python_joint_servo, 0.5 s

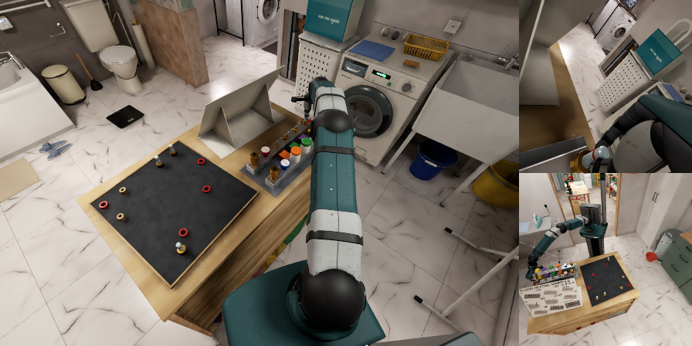R joints 26 68 44 31 0, 775 -327 102, 0 0 -100, 90 -43 0, 3, tips 12 33 124, 17 58 125, 7 45 69. Torso joints 713. Base. Head -18 52. Camera 12 149 778, 59 -19 -79, -31 -95 0
arm.servo_j([0.448, 1.187, 0.768, 0.536, -0.001])
arm.gripper.move(0.003)
arm.move_thumb(0.012, 0.033, 0.124)
arm.move_index(0.017, 0.058, 0.125)
arm.move_middle(0.007, 0.045, 0.069)
torso.move(0.713)
base.move(0.000, 0.000, 0.000)
head.move(-0.317, 0.904)

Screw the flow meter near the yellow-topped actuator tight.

arm.gripper.move(0.010)
arm.move_thumb(0.012, 0.028, 0.124)
arm.move_index(0.019, 0.063, 0.126)
